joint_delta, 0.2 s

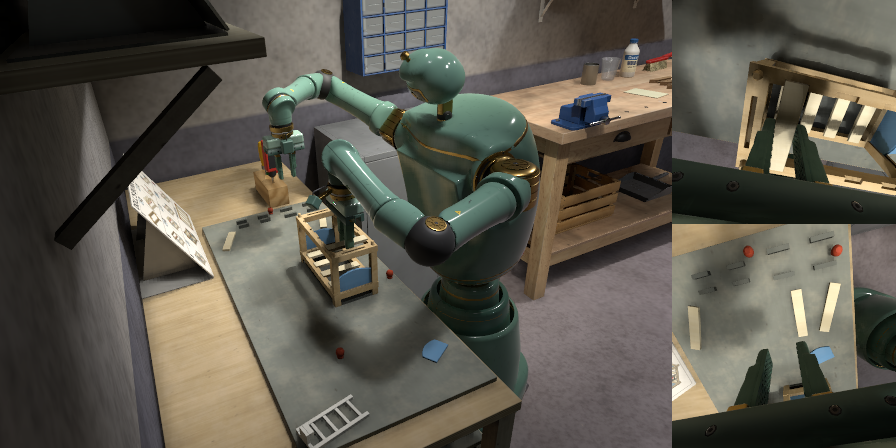R joints 148 62 -121 114 -104 110 102, 458 -312 198, 0 0 -100, -100 1 0, 28. L joints 103 25 -73 111 -135 134 36, 449 75 162, 0 0 -100, 0 -100 0, 21. Torso joints 209. Base. Camera 852 991 763, -33 -81 -48, -91 41 -7

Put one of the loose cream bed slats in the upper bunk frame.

R499499500499500499500510 L498500500502499499502514 B500500500
